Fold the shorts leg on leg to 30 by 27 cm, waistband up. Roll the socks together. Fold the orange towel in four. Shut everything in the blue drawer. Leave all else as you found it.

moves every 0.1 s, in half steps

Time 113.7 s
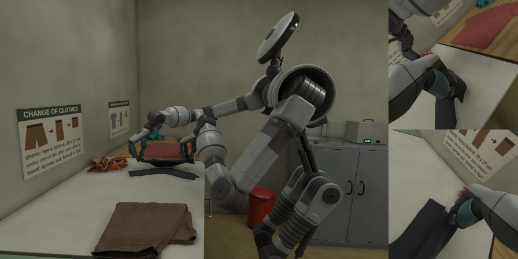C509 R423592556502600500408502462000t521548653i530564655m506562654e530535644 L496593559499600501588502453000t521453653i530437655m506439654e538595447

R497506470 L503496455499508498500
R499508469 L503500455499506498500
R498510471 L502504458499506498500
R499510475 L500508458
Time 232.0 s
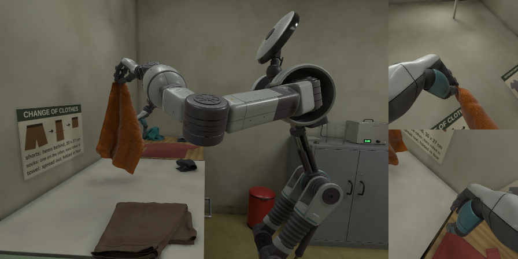C509 R412571610509600501402509485040t521528653i530588655m506588654e538526655 L410484522429553547544585471000t523453654i531436656m509441653e509514392

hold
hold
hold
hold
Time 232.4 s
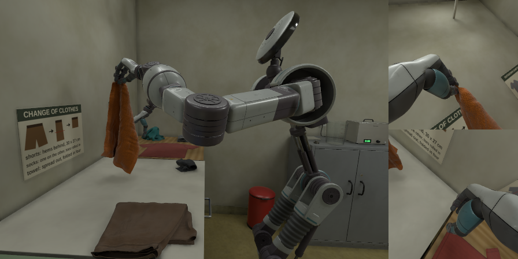C509 R412571610509600501402509485040t521528653i530588655m506588654e538526655 L410484522429553547544585471000t523453654i531436656m509441653e509514392

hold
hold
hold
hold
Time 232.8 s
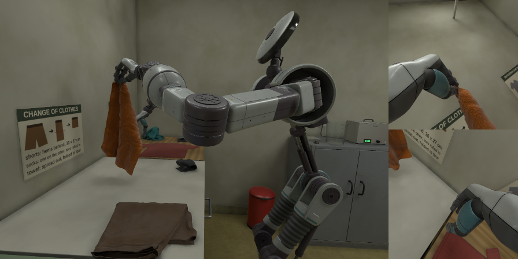C509 R412571610509600501402509485040t521528653i530588655m506588654e538526655 L410484522429553547544585471000t523453654i531436656m509441653e509514392

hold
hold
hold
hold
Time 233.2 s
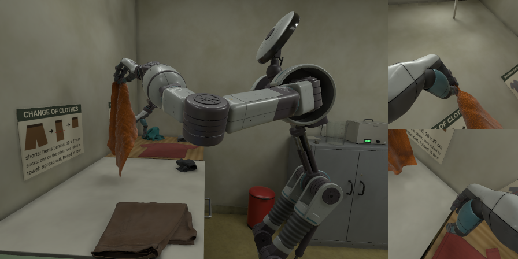C509 R412571610509600501402509485040t521528653i530588655m506588654e538526655 L410484522429553547544585471000t523453654i531436656m509441653e509514392

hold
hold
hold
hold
